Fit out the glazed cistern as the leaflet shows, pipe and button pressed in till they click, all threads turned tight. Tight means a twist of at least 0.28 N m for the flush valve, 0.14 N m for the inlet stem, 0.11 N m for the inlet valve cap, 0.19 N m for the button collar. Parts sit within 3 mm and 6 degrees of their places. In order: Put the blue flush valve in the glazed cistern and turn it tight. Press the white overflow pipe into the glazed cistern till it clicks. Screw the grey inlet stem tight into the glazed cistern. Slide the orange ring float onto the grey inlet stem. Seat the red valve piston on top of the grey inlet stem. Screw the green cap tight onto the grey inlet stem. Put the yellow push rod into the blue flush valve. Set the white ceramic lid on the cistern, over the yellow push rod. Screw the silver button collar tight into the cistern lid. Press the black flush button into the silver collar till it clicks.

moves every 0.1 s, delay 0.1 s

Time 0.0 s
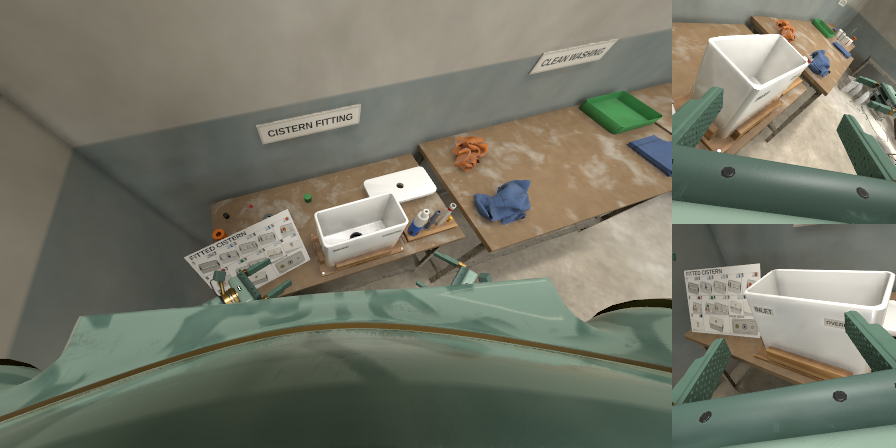C562 R572675303424520562563498578110e579609238 L459664298574525562567462436110e402600214

hold
L500499501
L500497507
L499494516501499501500
L499490526502497501500e495501515
L498486536502496501500e492500521
L497482544502495501500e491499527
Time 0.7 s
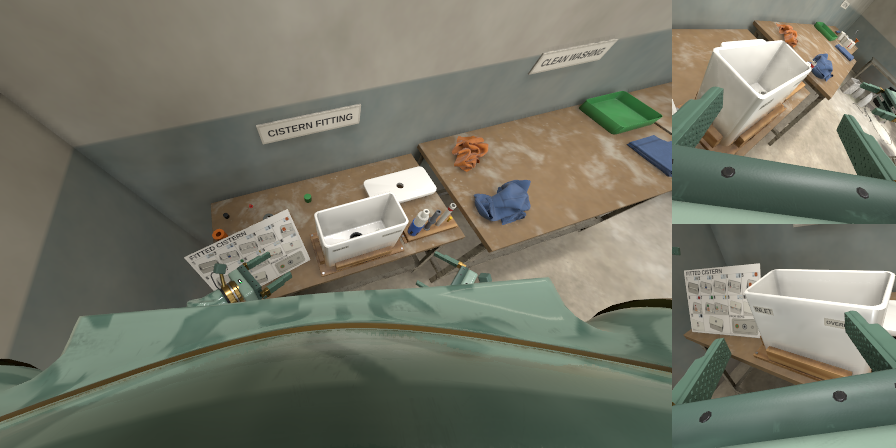C562 R572675303424520562563498578110e579609238 L458662305573524564568464436110e401600218

L497476551502495502500e490497531
L496471556502494503500e488495536
L494467559501492503500e486492539
L492464559500492503500e485488541
L490460558500491503500e485483543
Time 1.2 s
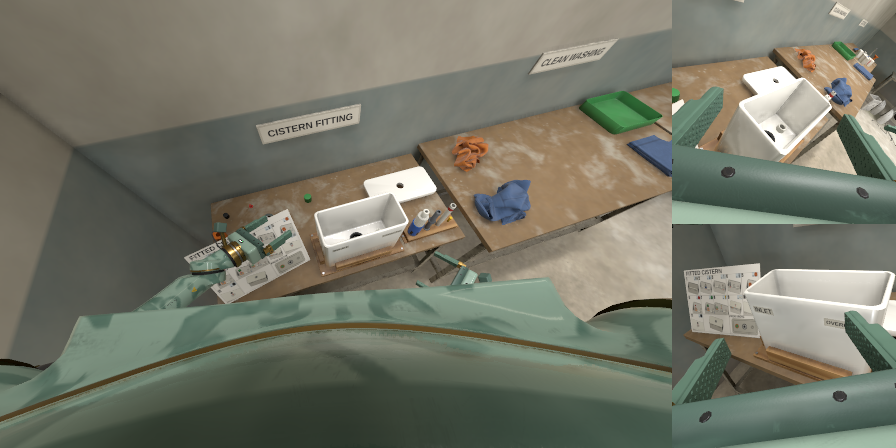C562 R572675303424520562563498578110e579609238 L457650329566525571575468442110e396598236

L488457556499490503500
L484456553497489505500
L481456548496489505500
L477456541496488506500
L473457535495487507500e485464530
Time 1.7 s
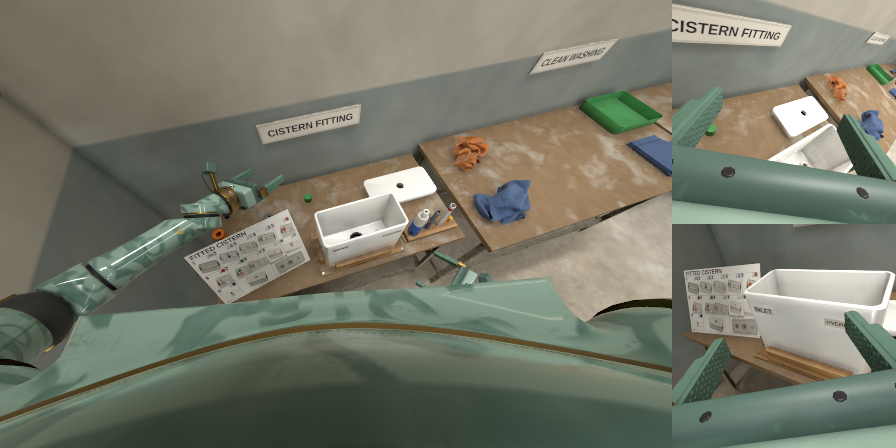C562 R572675303424520562563498578110e579609238 L450626362548532582587473459110e387585259

L469458529494486507500e486462526
L466460522493485507500e486460522
L464461516493485508500e486459517
L462463510494485508500e488460513
L462466504494485507500e489463508
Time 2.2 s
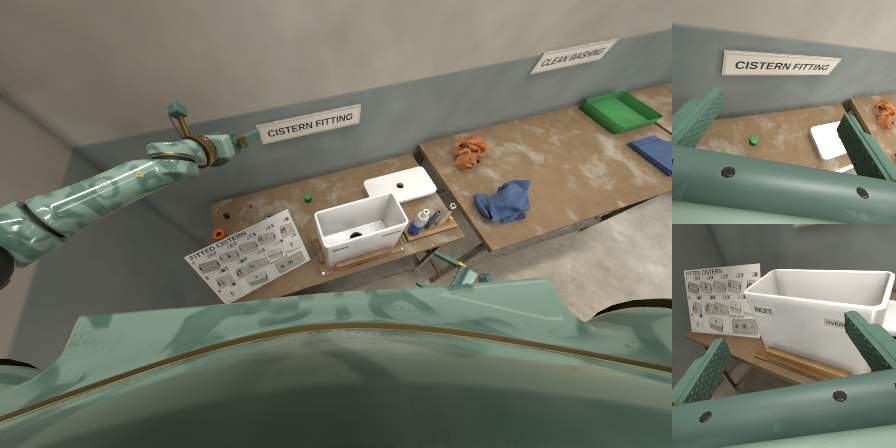C562 R572675303424520562563498578110e579609238 L433604377521545587597482486110e380565272

L463469500494486507500e491467505
L466473496495487506500e492471502
L469475494495488506500e493474500
L474480493496490505500e495479499
L478483493497491504500e497482500
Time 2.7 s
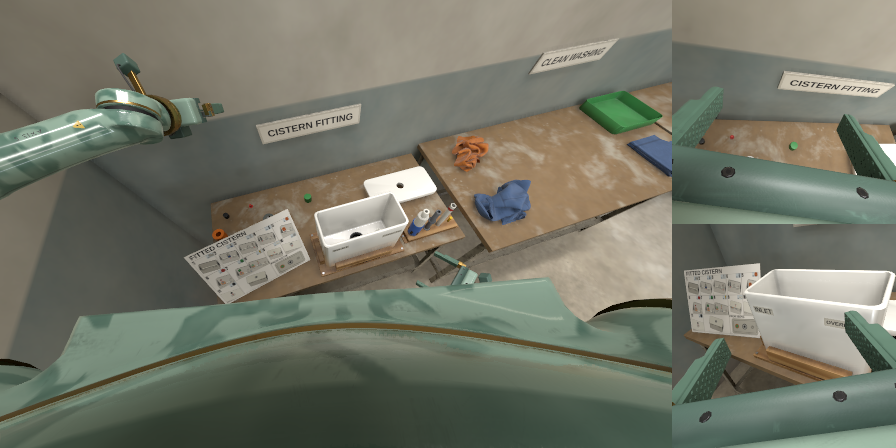C562 R572675303424520562563498578110e579609238 L414588377493555583599494512110e375547274

L484487494497493503500e498487500
L490492496498496502500e498491499
L495496498499498501500e499497499
L498498499e500499500
hold
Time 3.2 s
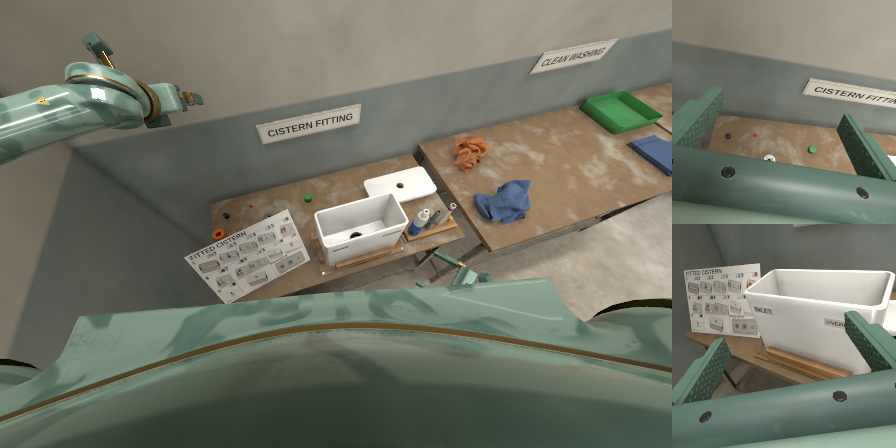C562 R572675303424520562563498578110e579609238 L406582374481557580597500523110e373541273

hold
hold
R499498502501499499500
R496495507504498497500
R490490516510495495500
R484484527516491491500
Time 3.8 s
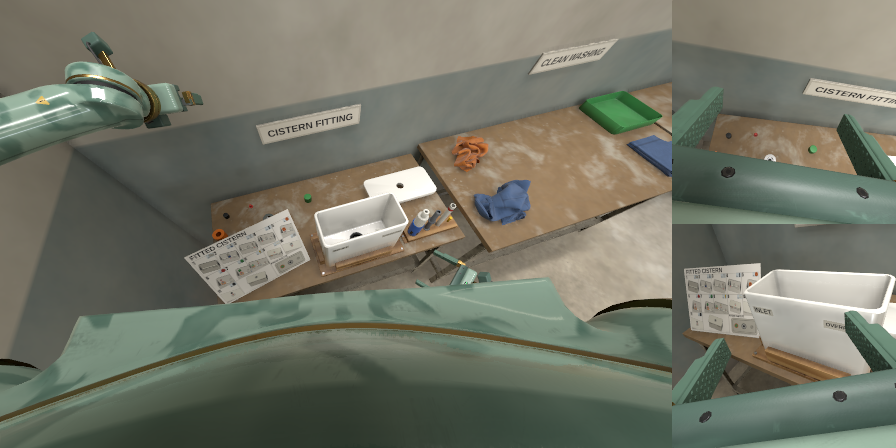C562 R571674304423520561561495579110e579609238 L406583374481557580597500523110e373541273

R480477536522489487500
R475469544528487484500
R470460550534484481500
R467450556540482477500
R464440561547480472500e482498536
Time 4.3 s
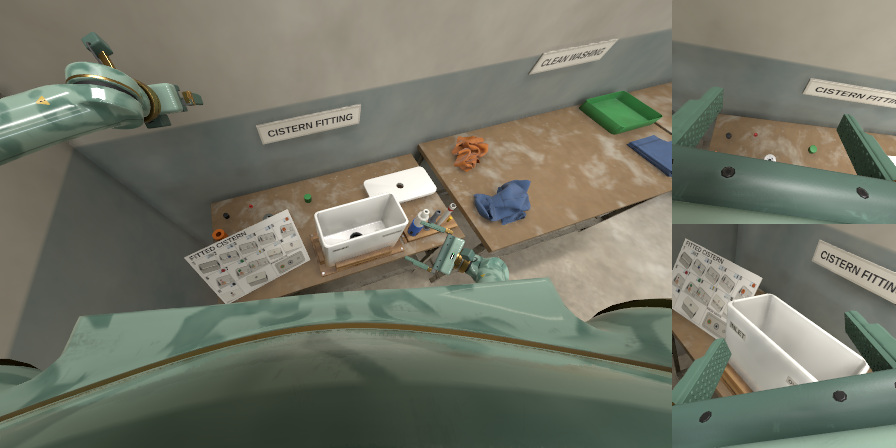C562 R560660324415516551536446576110e574610248 L406583374481557580597500523110e373541273

R461429563553479468500e483495541
R460417564559477464500
R459405561564474458500
R460399553567473454500e502478551
R463404540564474454500e512474547
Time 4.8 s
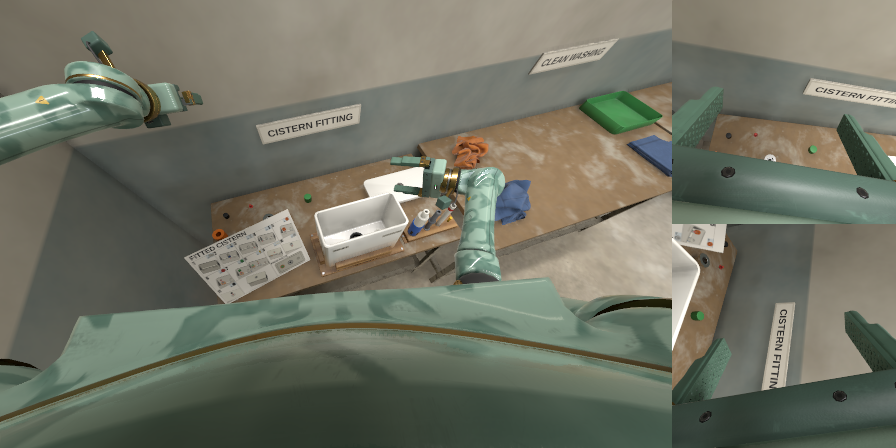C562 R539620358411531535463408489110e567605271 L406582374481557580597500523110e373541273

R467418525557476455500e517472541
R472434514550478457500e521471535
R477451506544480459500e525471529
R482465501539481459500e528470524
R487478498535482461500e530470519
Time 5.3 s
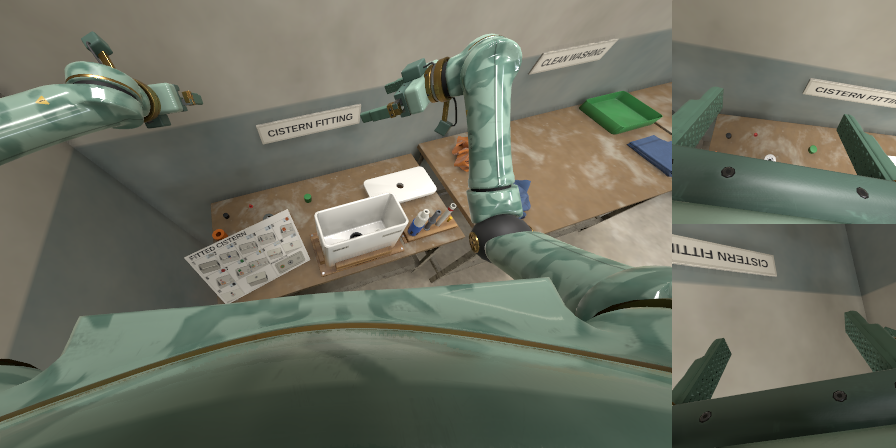C562 R522579372434559546450511414110e576590292 L406583374481557580597500523110e373541273

R492487495531482462500e530470515
R497494493528483463500e529470511
R501499492526483465500e529470508
R504503491522484467500e527472505
R507507490519484469500e526473502
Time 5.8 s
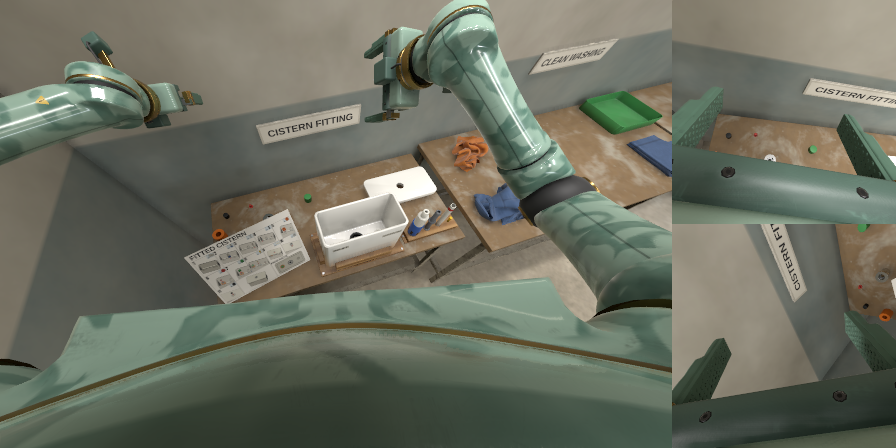C562 R518573370461564566511574434110e592574300 L406582374481557580597500523110e373541273

R510509490517485471500e524475499
R513511490514487474500e522476498
R514511490511489477500e520479497
R514511490509490480500e518483495
R513510491507491483500e514485495
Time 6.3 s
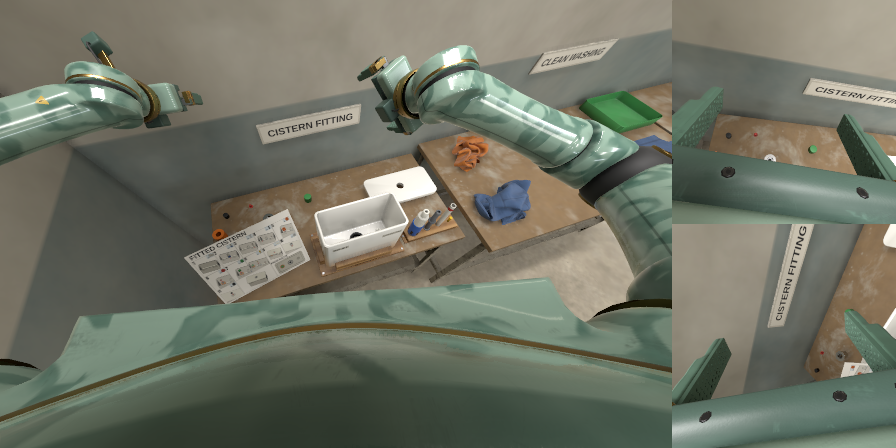C562 R523578365475559577564570467110e604561299 L406582374481557580597500523110e373541273

R512509492505493486500e512489495
R510507494504495489500e509492496
R507505495502496492500e505493498
R504503497501498496500e505495498
hold
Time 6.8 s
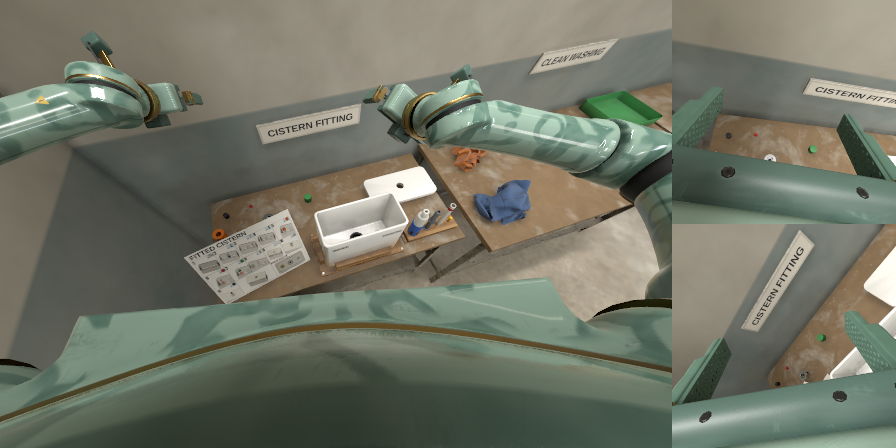C562 R529582361480557579582554482110e610555297 L406582374481557580597500523110e373541273

R500499499500500500500
hold
hold
R500500500
B502499500
B506497499
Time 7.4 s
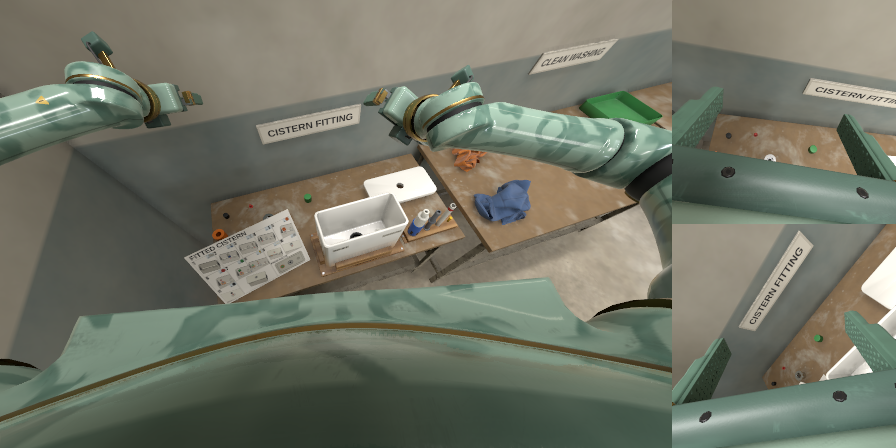C562 R529582360480557579583553483110e610554297 L406583374481557580597500523110e373541273

B511495498
B515493496
B519491496
B522490495
B524489495
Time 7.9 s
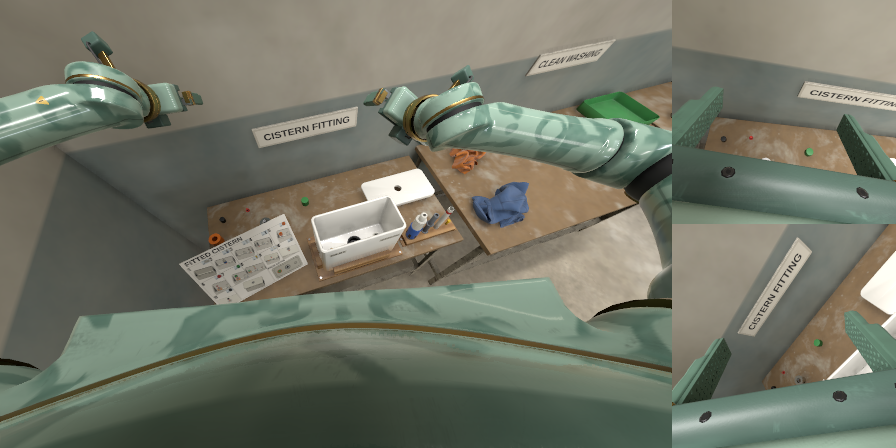C562 R529582361480557579583553483110e610554297 L406583374481557580597500523110e373541273

B525489495
B525488495
B524489494
B522490495
B518491496
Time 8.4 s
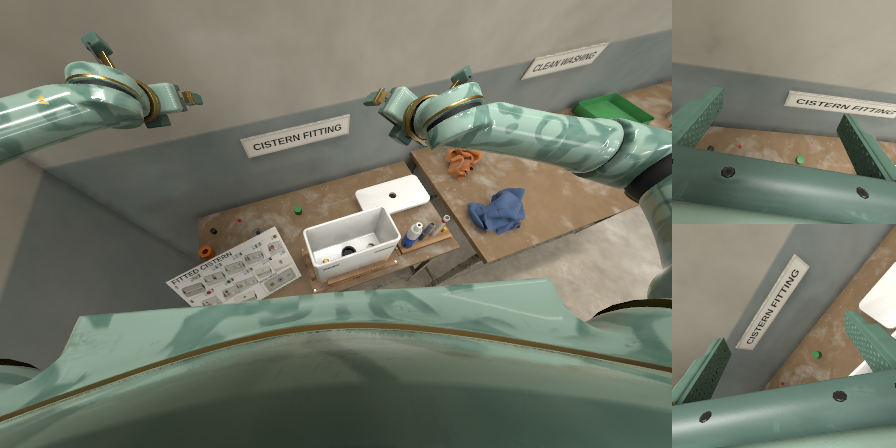C562 R529583361480557579583553483110e610554297 L406583374481557580597500523110e373541273

B515493497
B511495498
B506498499
hold
hold
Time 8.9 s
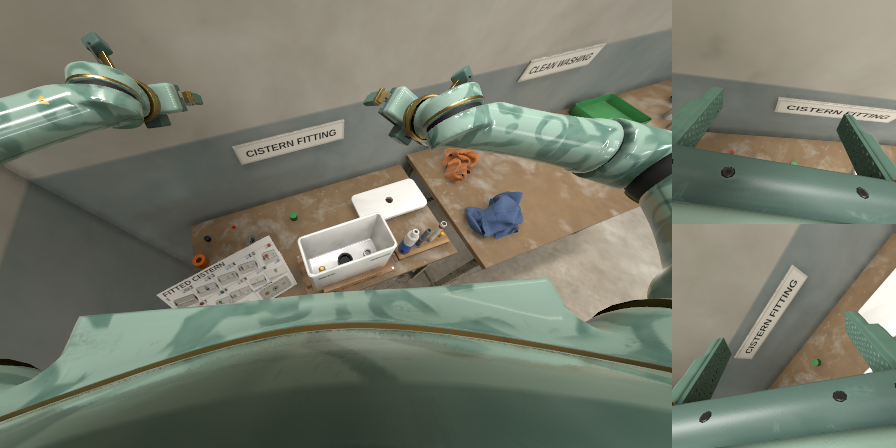C562 R529583360480558579583553483110e610554296 L406583374481557580597500523110e373541273

hold
hold
hold
hold
hold
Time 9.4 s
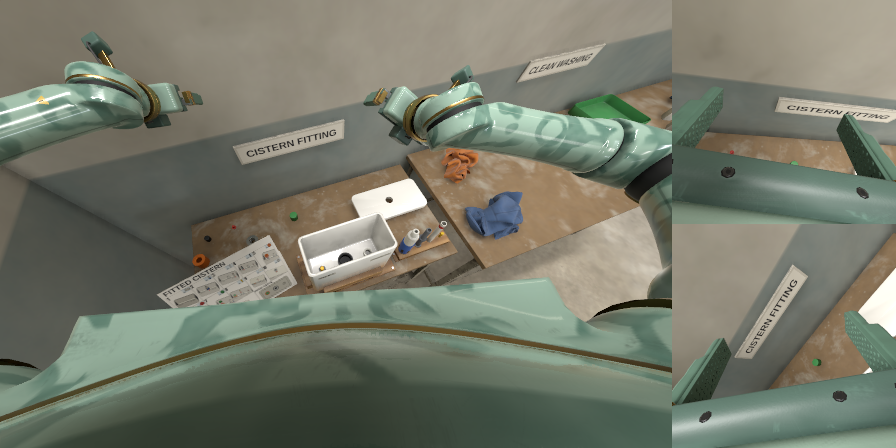C562 R529583361480557579583553483110e610554297 L406582374481557580597500523110e373541273

hold
hold
hold
R500501500 L500500500
R500503500e500505500 L500503500e500505500
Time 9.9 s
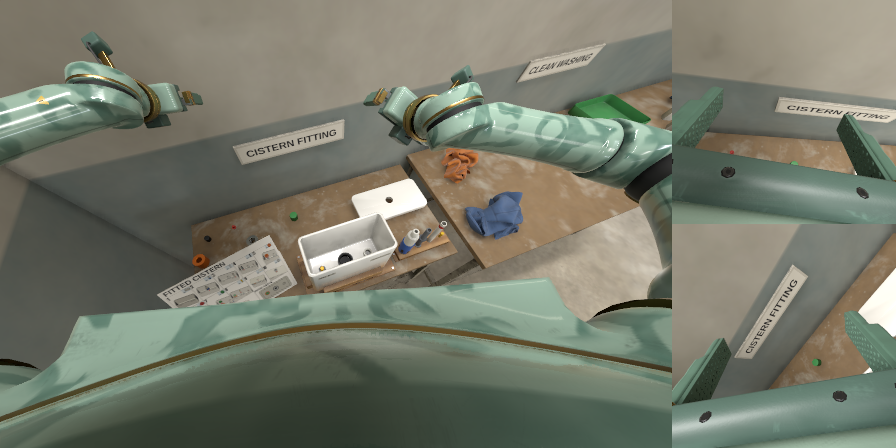C562 R529583361480557579583553483110e610554297 L406583374481557580597500523110e373541273

R500506500e500510499 L500507500e500511499
R500510499e500514499 L500510499e500515499
R500513499e500516499 L500513499e500517500
R500517499e500520500 L500517499e500521500
R500520500e500523500 L500519500e500524500
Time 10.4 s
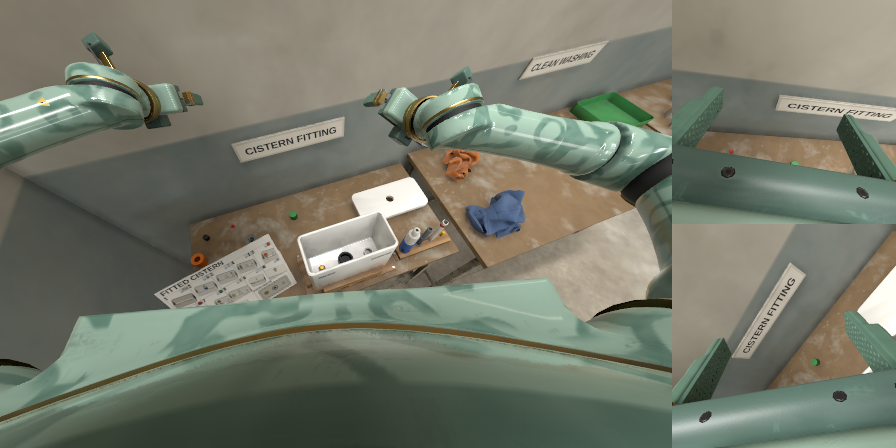C562 R529583360480557579583553483110e610556296 L406583374481557580597500523110e373543273

R500523500e500525499 L500522500e500526500
R500525500e500526498 L500525500e501526500
R500524499e500524498 L500525499e501524500
R500521499e500521499 L500521499e500521500
R500519499e500520500 L500519499e500521500
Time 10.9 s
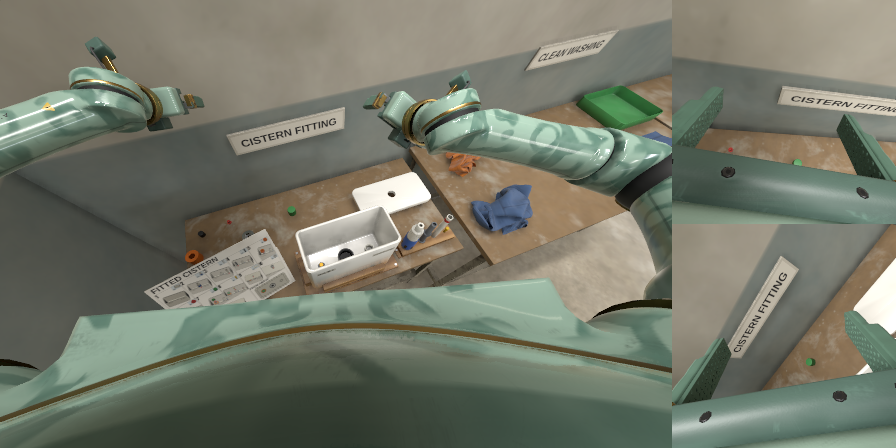C562 R529585360480557579583553483110e610558296 L406584374481557580597500523110e373545272

R500520499e500522500 L500519499e500522500
R500520500e500523500 L500520500e500523500
R500520500e500523500 L500520500e500523500
R501521500e500523500 L501521500e500524500
R500522499e500523500 L501522499e500524500
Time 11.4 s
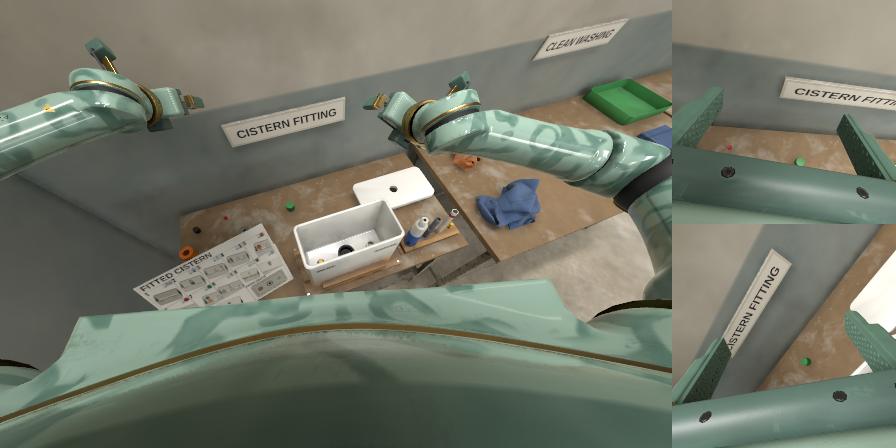C562 R529584360480557579583553483110e610558296 L406584374481557580597500523110e373546272

R500521499e500523500 L500521499e500524500
R500521500e500523500 L499521500e500523500
R500522500e500524500 L500522500e500523500
R500522499e500523500 L500521500e500523500
R500520499e500522500 L500520499e500522500
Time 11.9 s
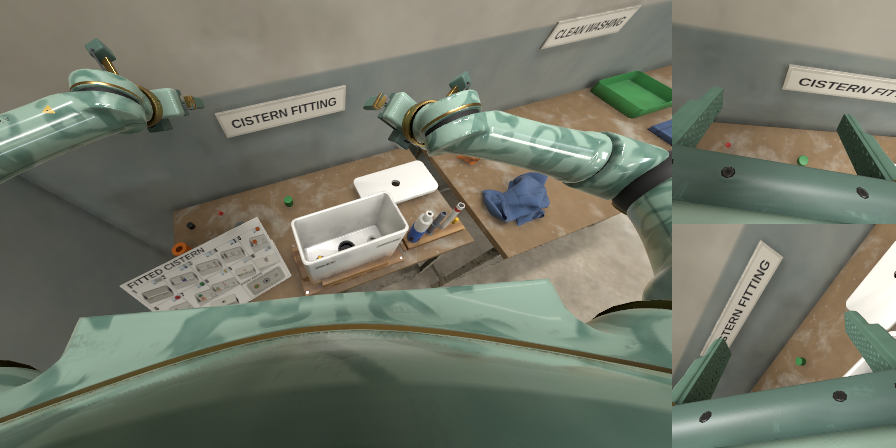C562 R529584360480557579583553483110e610559295 L406585374481557580597500523110e373547272

R501519500e500521500 L500520499e500521500
R500519500e500521501 L500520499e500522500
R500519500e500521501 L500519500e500522501
R500521500e500523501 L500521500e500523501
R500523500e500524500 L500522500e500524501
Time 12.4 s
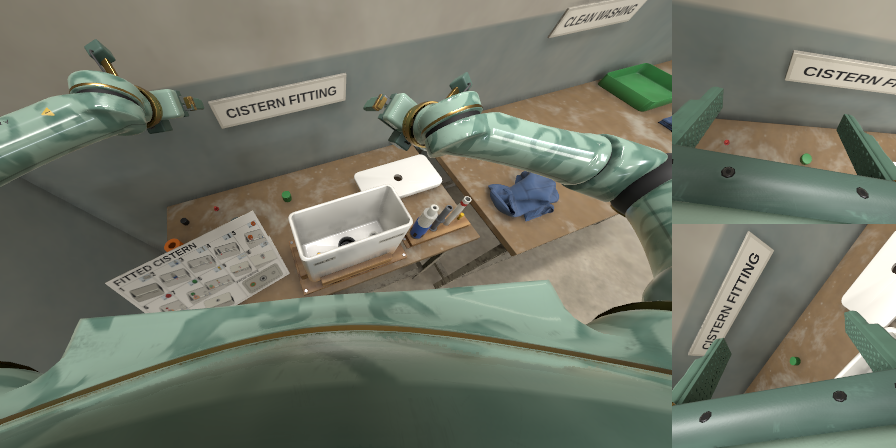C562 R529584359480557579583553483110e610560295 L406584373481557580597500523110e373548271

R500521499e500522500 L500521499e500522500
R500518499e500520501 L501518499e499520501
R500518499e500521502 L501518500e499521501
R500522500e500524501 L500522500e500524501
R500522500e500524501 L500521500e499524500
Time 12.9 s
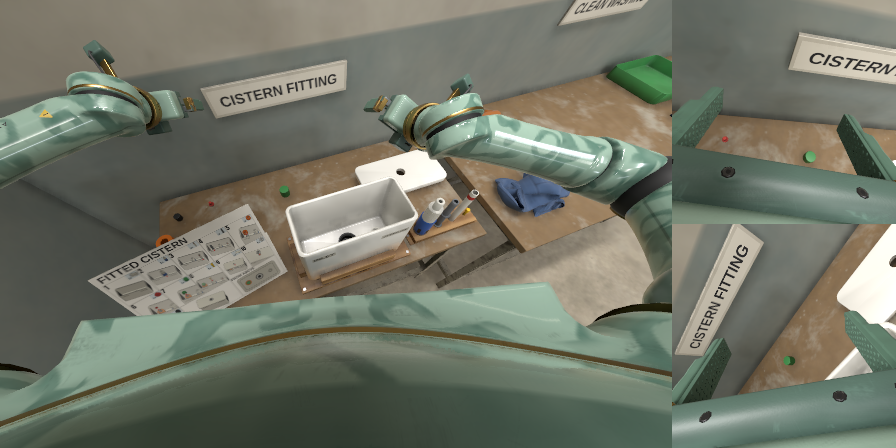C562 R530584358480557579583553483110e610560294 L406584372481557580597500523110e373548270

R500521500e500523501 L500520500e499523501
R501520499e500523501 L500521499e499523501
R500521499e500523501 L500522499e499523501
R500520500e500522502 L500519500e499522501
R500520500e500523502 L500519500e499522501
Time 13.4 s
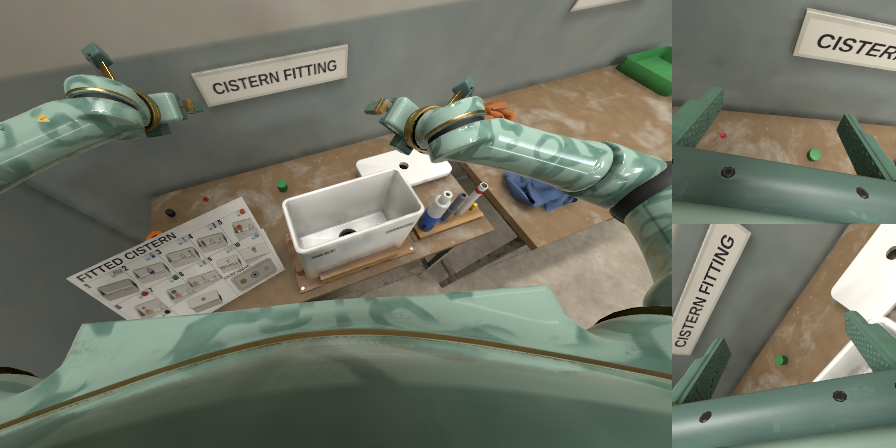C562 R530584356480557579583553483110e610562293 L406585370481557580597500523110e373549269

R500521500e500524502 L500522499e499523501
R500522499e500524502 L500522499e499524501
R500521499e500524502 L500520500e499524501
R500517500e500522503 L500517500e499522501
R500515500e500521504 L500515499e498521501
